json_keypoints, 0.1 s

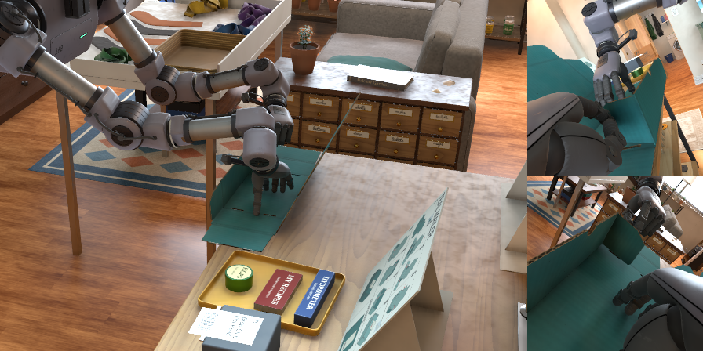R 605 -59 854, -2 5 -100, 0 100 5, 96, tips 15 -16 120, 26 106 124, 5 106 125, -16 106 122, -39 101 104. L 547 173 863, 3 -46 -89, -43 80 -42, 0, tips 33 -78 95, 26 -110 121, 5 -40 64, -11 -37 59, -27 -36 54. Base. Camera 1059 -1665 1781, -24 85 -46, 96 29 2
{"right": {"points": [607.1, -64.6, 974.0, 604.7, -116.7, 851.3, 604.5, -0.9, 856.9], "thumb": [14.6, -16.3, 119.9], "index": [26.0, 105.8, 124.0], "middle": [5.0, 106.3, 125.1], "ring": [-16.1, 106.2, 121.7], "little": [-39.4, 100.6, 104.0]}, "left": {"points": [544.0, 227.5, 969.4, 542.9, 180.8, 858.4, 551.5, 164.9, 866.8], "thumb": [33.0, -77.6, 94.7], "index": [26.4, -109.8, 121.3], "middle": [5.0, -40.0, 64.1], "ring": [-11.2, -37.4, 58.5], "little": [-26.8, -35.8, 54.1]}, "base": [0.0, 0.0, 0.000]}

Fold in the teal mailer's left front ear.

{"right": {"points": [603.9, -63.0, 964.6, 599.6, -118.7, 843.6, 599.2, -2.8, 845.8], "thumb": [14.6, -16.2, 120.7], "index": [25.8, 105.8, 124.0], "middle": [5.0, 99.9, 127.1], "ring": [-16.1, 106.2, 121.8], "little": [-39.9, 101.6, 102.8]}, "left": {"points": [543.5, 207.4, 976.4, 546.5, 168.9, 862.4, 552.8, 151.6, 870.1], "thumb": [33.1, -77.5, 94.6], "index": [26.3, -111.4, 120.7], "middle": [5.0, -40.0, 64.3], "little": [-26.9, -35.8, 54.9]}, "base": [-0.1, 0.0, 0.000]}
